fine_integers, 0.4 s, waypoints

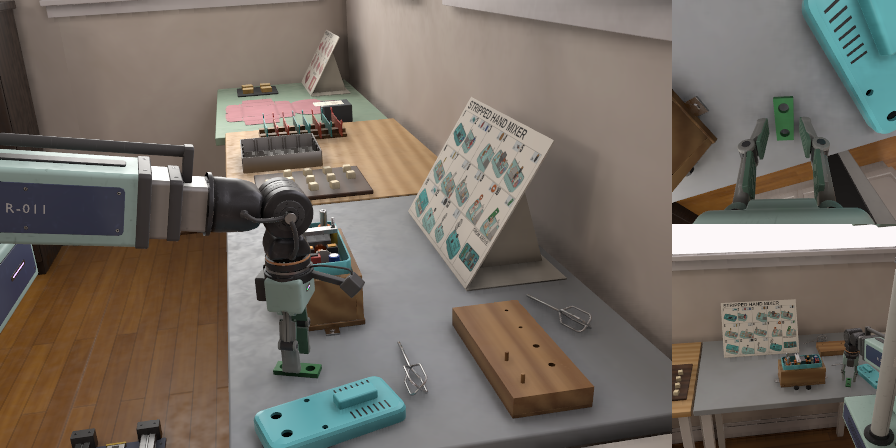R 531 66 32, 0 0 -100, -37 -93 0, 40. Base. Camera 493 -791 562, 12 93 -36, 99 -14 -5
53055,6604,3197,-30842,5864,-27,3989,0,0,0

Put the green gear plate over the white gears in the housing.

53086,6604,1609,-30838,5893,-10,3891,4,-26,-1
